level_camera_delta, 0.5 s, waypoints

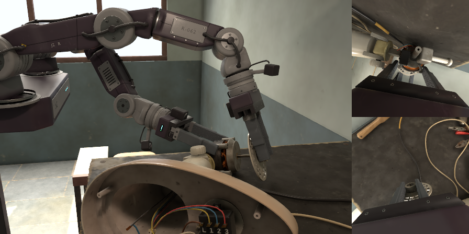R 204 300 687, 33 90 -28, -41 -13 -90, 32. L 102 300 735, 87 25 -43, 41 13 90, 77. Camera 374, 0 30 95, 100 0 0

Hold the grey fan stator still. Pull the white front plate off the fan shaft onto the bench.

R535488486490497479468 L498499500501501501490
